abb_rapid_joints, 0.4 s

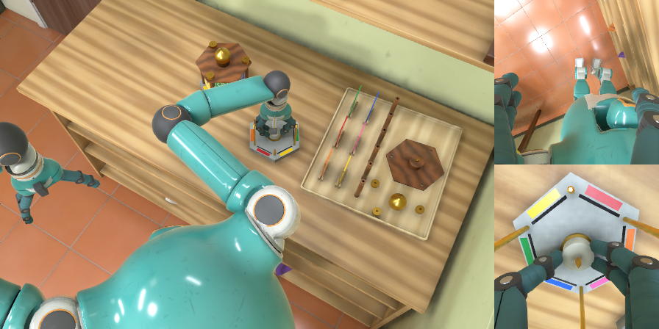R joints 114 1 119 114 95 79 29, 392 -431 50, 0 -1 -100, 51 86 0, 30, tips 0 -24 145, 12 23 146, -12 24 147. L joints 131 72 -58 121 -47 106 -1, 300 146 377, 0 0 -100, 0 -100 0, 126, tips 0 75 145, 12 -74 147, -12 -74 147. Torso joints 437. Base. Camera -225 -51 1257, 41 -19 -89, -47 -88 -3
T_ROB_R: MoveAbsJ [114.3,0.9,118.8,114.4,95.3,78.9,28.5], vmax, fine, tool0;
T_ROB_R: g_MoveTo 29.7;
T_ROB_R: Set_thumb [0.0,-23.6,145.1];
T_ROB_R: Set_index [11.5,22.8,146.5];
T_ROB_R: Set_middle [-11.5,23.6,146.7];
T_ROB_L: MoveAbsJ [130.6,71.6,-58.0,120.6,-46.8,106.1,-1.1], vmax, fine, tool0;
T_ROB_L: g_MoveTo 126.1;
T_ROB_L: Set_thumb [0.0,75.1,145.4];
T_ROB_L: Set_index [11.5,-74.1,146.5];
T_ROB_L: Set_middle [-11.5,-74.1,146.5];
Set_torso [436.7];
Set_base [0.0,0.0,0.0];

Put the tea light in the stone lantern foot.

T_ROB_R: MoveAbsJ [114.3,1.2,120.2,113.9,95.7,77.5,28.5], vmax, fine, tool0;
T_ROB_R: g_MoveTo 15.1;
T_ROB_R: Set_thumb [0.0,-14.6,142.3];
T_ROB_R: Set_index [11.5,16.4,144.6];
T_ROB_R: Set_middle [-11.5,16.2,144.7];
T_ROB_L: MoveAbsJ [130.5,71.6,-58.1,120.7,-46.8,106.0,-1.2], vmax, fine, tool0;
Set_base [0.3,-0.1,0.0];
